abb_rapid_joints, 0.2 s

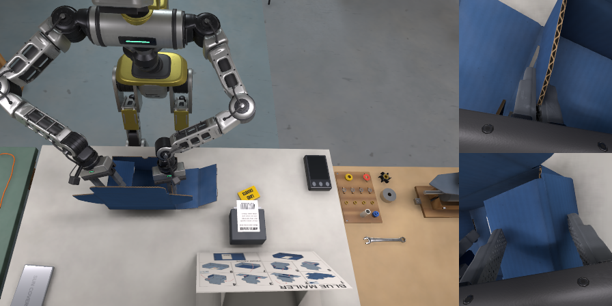R joints 66 45 -85 103 65 -49 66, 492 -97 82, 35 42 -84, 0 -89 -45, 70. L joints 72 27 -101 95 48 -72 90, 489 106 24, 38 9 -92, 18 -98 -2, 2. Torso joints 440. Base. Camera 937 195 1176, -47 10 -88, 4 100 9
T_ROB_R: MoveAbsJ [65.9,44.8,-85.0,102.9,64.7,-49.4,66.3], vmax, fine, tool0;
T_ROB_R: g_MoveTo 69.6;
T_ROB_L: MoveAbsJ [72.4,27.4,-101.2,95.4,47.7,-72.5,90.0], vmax, fine, tool0;
T_ROB_L: g_MoveTo 2.2;
Set_torso [439.7];
Set_base [0.0,0.0,0.0];

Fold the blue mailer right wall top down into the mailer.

T_ROB_R: MoveAbsJ [67.4,40.3,-87.5,101.4,59.1,-57.0,69.9], vmax, fine, tool0;
T_ROB_R: g_MoveTo 63.2;
T_ROB_L: MoveAbsJ [71.9,27.5,-101.4,95.0,47.4,-71.7,90.0], vmax, fine, tool0;
T_ROB_L: g_MoveTo 0.1;
